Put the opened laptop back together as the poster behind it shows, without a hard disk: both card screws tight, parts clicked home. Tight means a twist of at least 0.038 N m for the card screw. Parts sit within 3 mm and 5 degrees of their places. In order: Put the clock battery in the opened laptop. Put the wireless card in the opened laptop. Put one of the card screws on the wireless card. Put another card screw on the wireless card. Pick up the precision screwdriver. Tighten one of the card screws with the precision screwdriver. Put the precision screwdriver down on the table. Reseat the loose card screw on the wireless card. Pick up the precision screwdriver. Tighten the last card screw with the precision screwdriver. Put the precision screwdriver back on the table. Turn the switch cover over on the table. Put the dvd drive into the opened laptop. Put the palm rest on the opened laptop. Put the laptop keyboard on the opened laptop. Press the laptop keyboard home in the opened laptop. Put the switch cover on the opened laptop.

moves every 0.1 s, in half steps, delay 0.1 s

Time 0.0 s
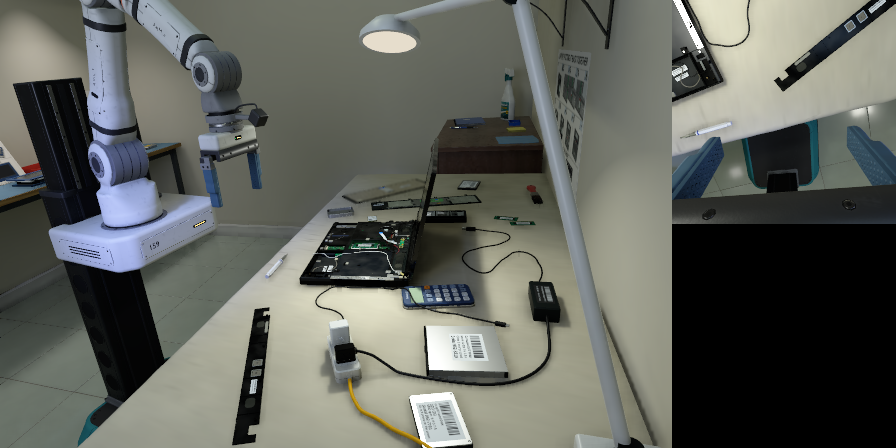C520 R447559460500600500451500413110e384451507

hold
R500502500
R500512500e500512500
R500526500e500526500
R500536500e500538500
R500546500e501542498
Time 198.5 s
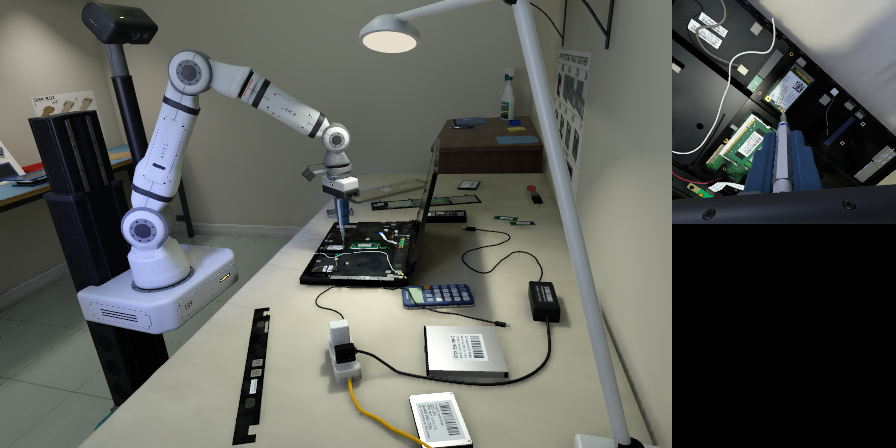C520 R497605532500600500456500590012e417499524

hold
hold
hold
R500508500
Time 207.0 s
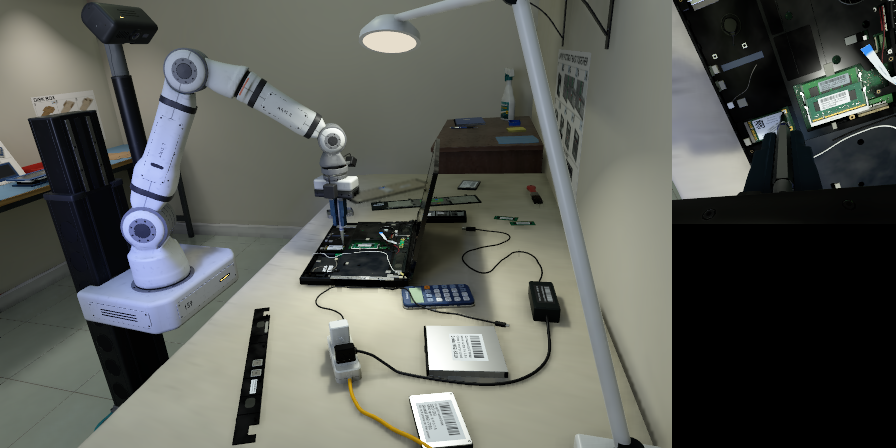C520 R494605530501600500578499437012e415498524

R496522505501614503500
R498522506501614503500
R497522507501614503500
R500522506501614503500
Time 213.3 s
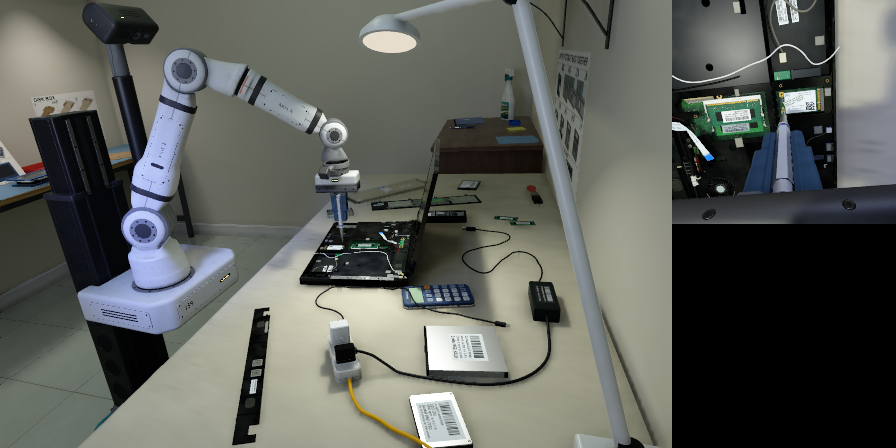C520 R495602531500600500400500507012e414497524

R493500491500398500500
R493500489500400500500
R493500489500400500500
R493500489500398500500
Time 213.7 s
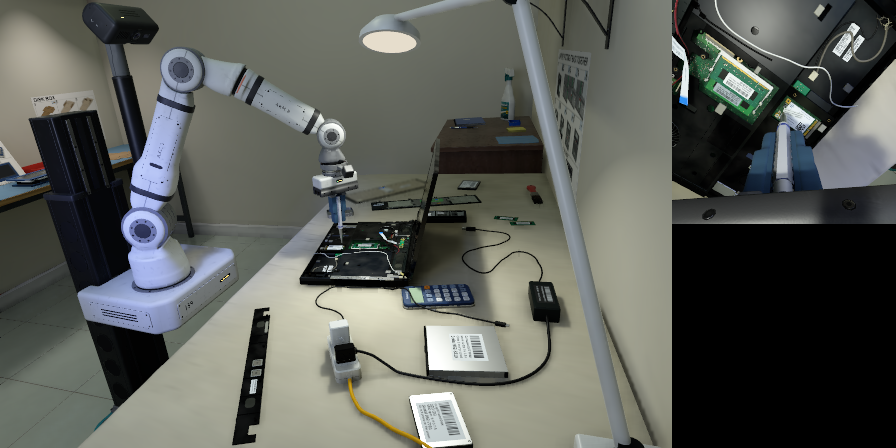C520 R493602529500600500417500444012e413497523

R494500487500398500500
R496500488498404499500
R498500493498440499500
R499500497500478500500
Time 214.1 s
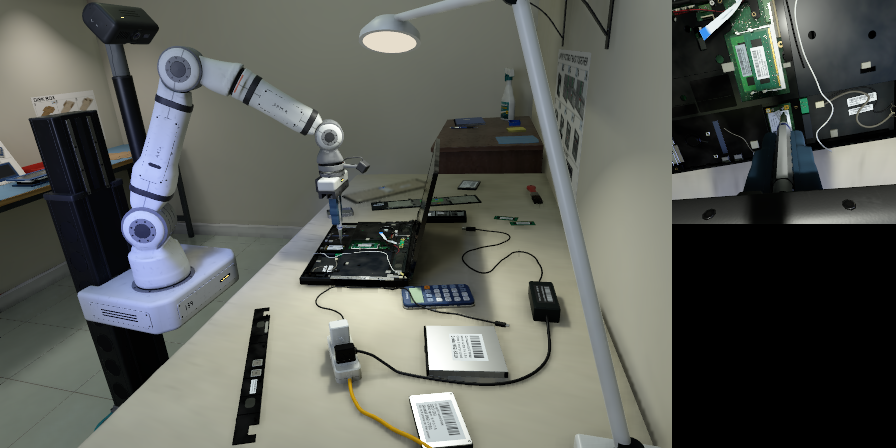C520 R492602527500600500473500404012e412496522

hold
hold
R500504500500500500500
R501508498
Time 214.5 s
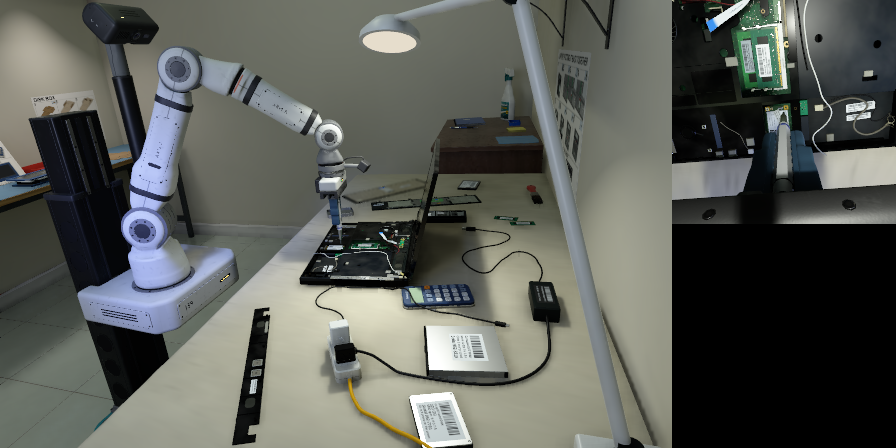C520 R492602527500600500477500403012e412496522

R501510496
R501510498
R501508498
R500504500
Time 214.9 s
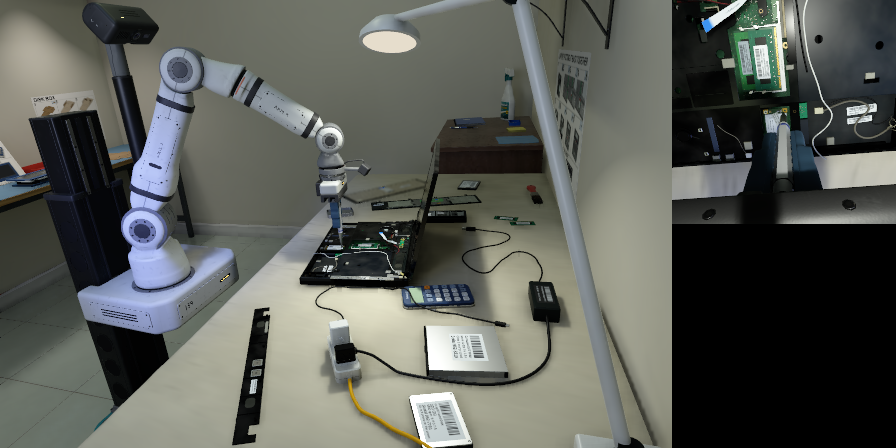C520 R493604526500600500477500403012e413497522

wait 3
R500500500
hold
R499500502
R500500504
hold
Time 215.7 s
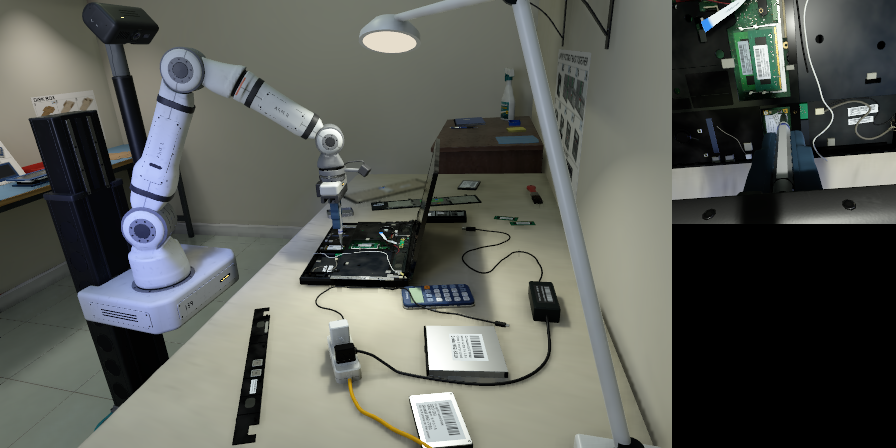C520 R493604527500600500477500403012e414497522

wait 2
R499498502
hold
R501500503
hold
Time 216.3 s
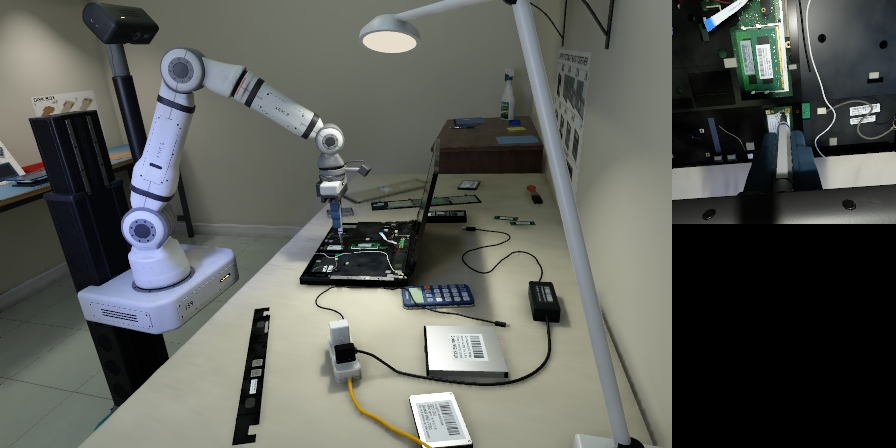C520 R493604527500600500477500403012e414497522

hold
hold
R498498499
R499496497
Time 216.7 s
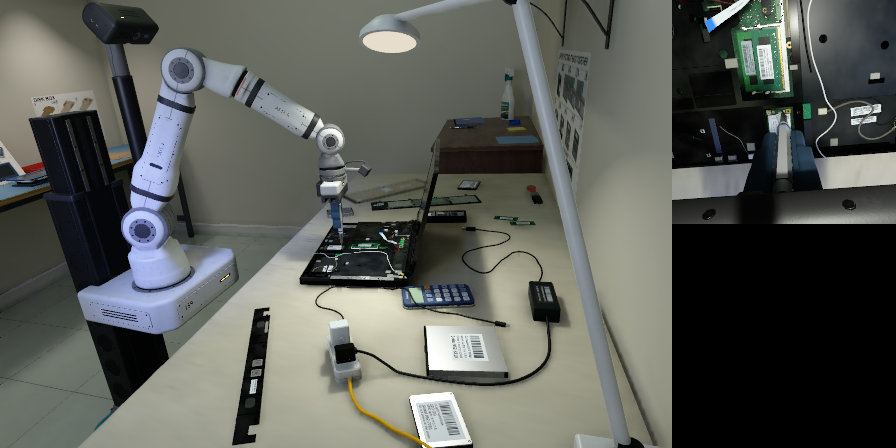C520 R493604527500600500477500403012e414497522

R497490497
R497484497
R496482499
R498484499
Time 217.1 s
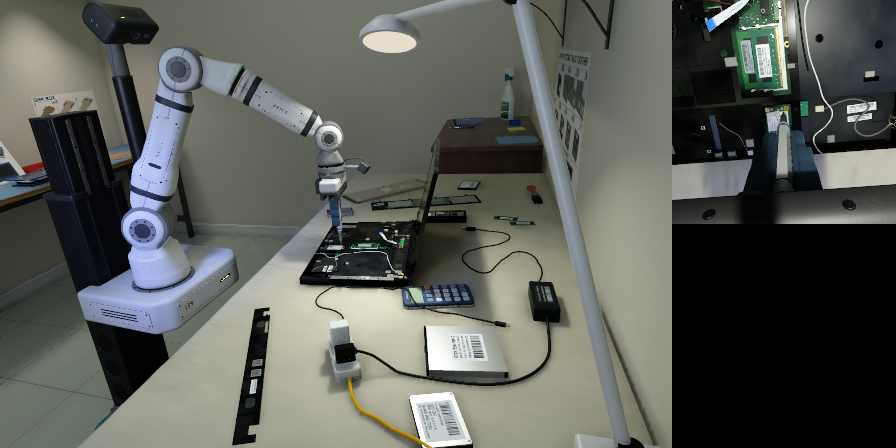C520 R492602527500600500477500403012e412496522

R500490500
hold
hold
hold
R497494501500498500500
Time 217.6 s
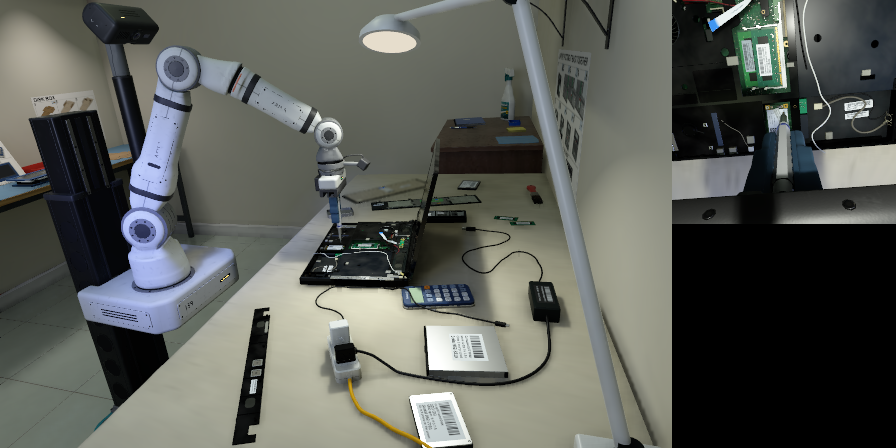C520 R492600527500600500477500403012e412496522

R495488502497496501500
R491484507490488505500
R485486511479480509500
R478492518469468514500
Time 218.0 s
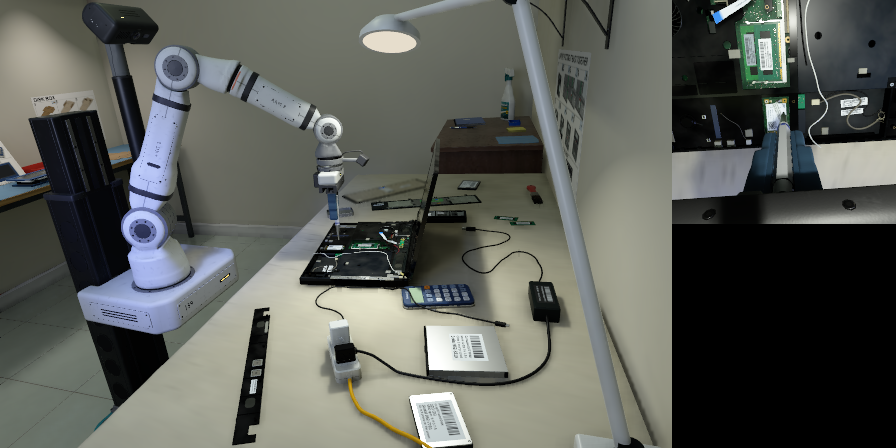C520 R490598528497600492485492401012e411496524

R474496518463460518500
R473500520458456521500
R475502521457454522500
R475504521455452522500
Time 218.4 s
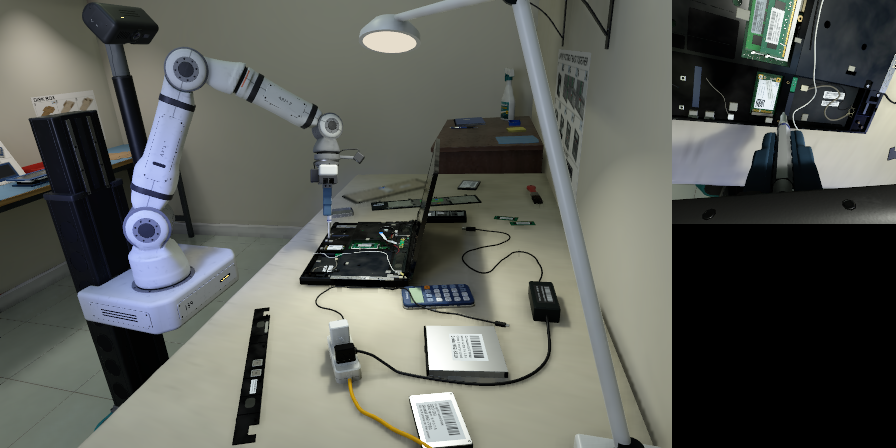C520 R485597532491593466515467407012e412497530

R476504519455452522500
R477506521455454522500
R479506522457454522500
R481506523458454521500
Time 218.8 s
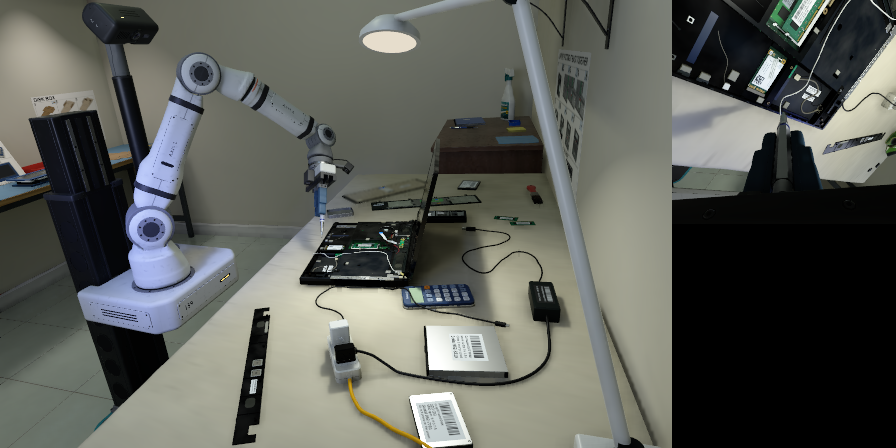C520 R481598536494575435551446433012e416500540

R481504523458454521500
R482506525456454520500
R481508527456454520500
R483510528458454521500
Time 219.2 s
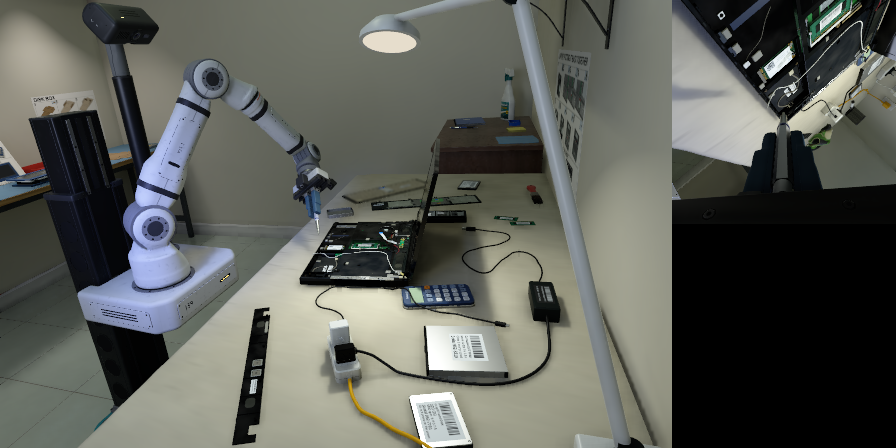C520 R477600541511551415576441474012e417504551

R483510528458456521500
R485512529458456521500
R484514532458454521500
R484518532457454522500
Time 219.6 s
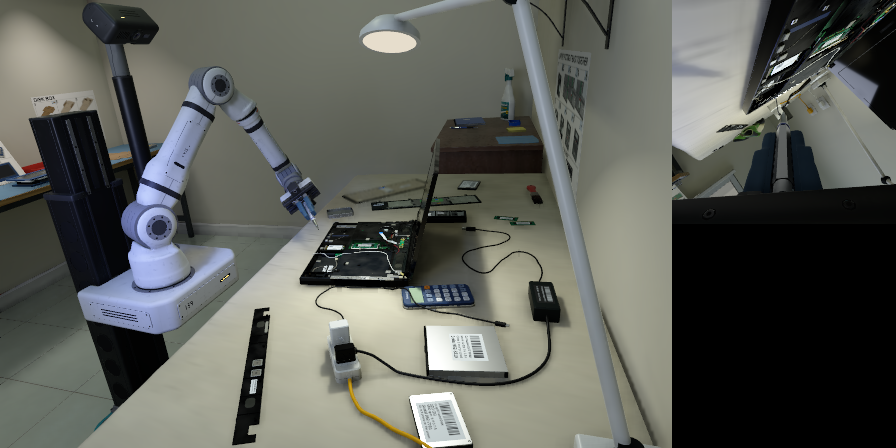C520 R473602548535527410586453519012e416509562

R485522535457454522500
R484526537458454521500
R484532537459454519500
R484542537463460518500
